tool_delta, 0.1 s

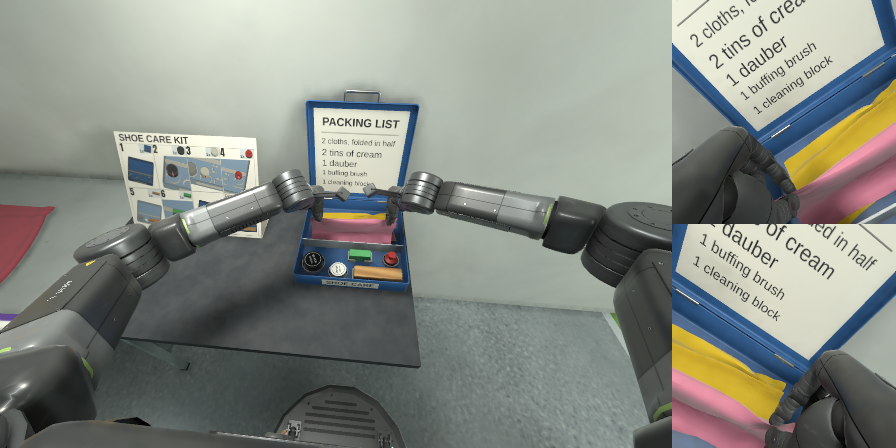R 153 532 495, -8 100 3, 9 -3 100, 1, tips 14 28 124, 18 42 122, 7 45 63, -10 43 56, -22 42 51. L -48 533 498, 9 100 2, -9 3 -100, 0, tips 16 -38 123, 17 -53 124, 7 -45 62, -10 -42 56, -22 -42 51. Base. Head 5 48. Camera 632, 0 75 66, 100 0 0

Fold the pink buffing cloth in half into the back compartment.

R499528527493500499499t501514497i501494498m500500500r500500500l501499500 L497471528506500500500t500493498i501506497m500500501r500500500l501500500 B500500500
